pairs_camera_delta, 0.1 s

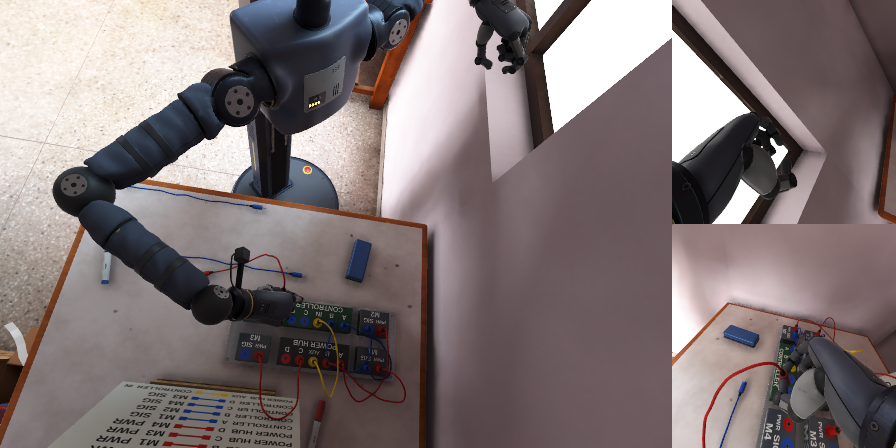R -126 164 853, 0 -2 100, 95 31 1, 3, tips 18 34 106, 18 59 108, 6 45 62, -10 43 56, -22 42 51. L 328 -308 722, 17 69 71, -62 -49 62, 12, tips 17 -28 106, 17 -66 108, 6 -43 74, -10 -40 66, -21 -39 60. Base. Camera 1044, 16 -35 -92

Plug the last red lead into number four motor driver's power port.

R: position x=-23 y=+24 z=+17 rotation rx=+7.6 ry=+6.0 rz=+9.8 grip=-3 thumb thumb_x=+0 thumb_y=+7 thumb_z=-3 index index_x=+2 index_y=-8 index_z=-5 middle middle_x=+0 middle_y=+0 middle_z=+0 ring ring_x=+0 ring_y=+0 ring_z=+0 little little_x=+0 little_y=+0 little_z=+1 | L: position x=+0 y=+0 z=+0 grip=+1 thumb thumb_x=+0 thumb_y=+0 thumb_z=+0 index index_x=+0 index_y=+0 index_z=+0 middle middle_x=+0 middle_y=+0 middle_z=+0 ring ring_x=+0 ring_y=+0 ring_z=+0 little little_x=+0 little_y=+0 little_z=+1 | base forward=+0 left=+0 turn_left=+0.0
